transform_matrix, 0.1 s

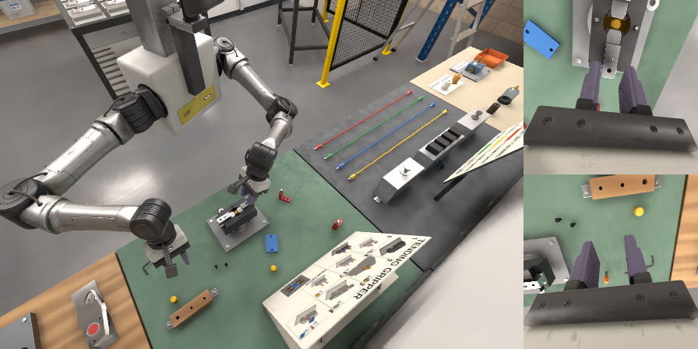R 449 -495 180, 28 -18 -94, -30 -95 9, 34. L 477 -195 147, -11 -30 -95, -94 34 0, 26. Base. Camera 756 -530 868, -33 49 -81, 83 56 0
right matrix: 0.912 -0.298 0.282 0.449 -0.256 -0.951 -0.176 -0.495 0.320 0.089 -0.943 0.180; gripper: 0.034
left matrix: -0.327 -0.939 -0.110 0.477 -0.888 0.345 -0.304 -0.195 0.323 -0.001 -0.946 0.147; gripper: 0.026
base: 0.000 0.000 0.000

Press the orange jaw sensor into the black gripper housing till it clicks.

right matrix: 0.912 -0.298 0.281 0.449 -0.256 -0.951 -0.176 -0.495 0.320 0.089 -0.943 0.180
left matrix: -0.326 -0.939 -0.112 0.477 -0.888 0.344 -0.305 -0.195 0.325 0.000 -0.946 0.171
